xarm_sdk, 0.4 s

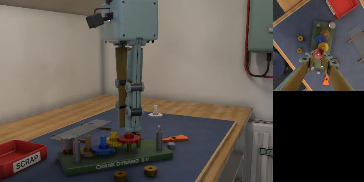R 864 -128 99, 0 0 -100, 75 -66 0, 29. Camera 570 426 259, 44 -88 -16, -89 -45 0
arm.set_servo_cartesian([864.0, -127.6, 98.9, -179.9, 0.2, 48.8])
arm.set_gripper_position(141)

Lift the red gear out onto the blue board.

arm.set_servo_cartesian([864.5, -127.3, 86.9, -179.9, 0.1, 48.8])
